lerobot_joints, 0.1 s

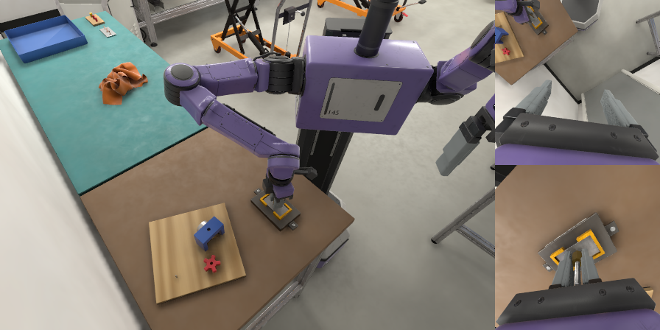R joints 113 66 57 135 -65 -90 161, 361 -216 46, 0 0 -100, 93 38 0, 19. L joints 144 -9 29 32 48 -146 84, 530 63 460, 0 0 -100, 0 100 0, 94. Torso joints 735. Base. Camera 825 -265 787, -63 -6 -78, -10 100 1
{"right_j1.pos": 112.7, "right_j2.pos": 66.1, "right_j3.pos": 57.2, "right_j4.pos": 135.0, "right_j5.pos": -65.5, "right_j6.pos": -89.7, "right_j7.pos": 160.9, "right_grip.pos": 20, "left_j1.pos": 144.3, "left_j2.pos": -9.3, "left_j3.pos": 29.4, "left_j4.pos": 32.0, "left_j5.pos": 48.2, "left_j6.pos": -146.5, "left_j7.pos": 84.0, "left_grip.pos": 100, "t1.pos": 735.4, "forward.pos": 0.0, "left.pos": 0.0, "turn_left.pos": 0.0}

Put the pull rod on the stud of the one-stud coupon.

{"right_j1.pos": 112.7, "right_j2.pos": 66.1, "right_j3.pos": 57.2, "right_j4.pos": 135.0, "right_j5.pos": -65.5, "right_j6.pos": -89.7, "right_j7.pos": 160.9, "right_grip.pos": 36, "left_j1.pos": 144.2, "left_j2.pos": -9.3, "left_j3.pos": 29.4, "left_j4.pos": 31.9, "left_j5.pos": 48.3, "left_j6.pos": -146.5, "left_j7.pos": 84.1, "left_grip.pos": 100, "t1.pos": 735.4, "forward.pos": 0.0, "left.pos": 0.0, "turn_left.pos": 0.0}
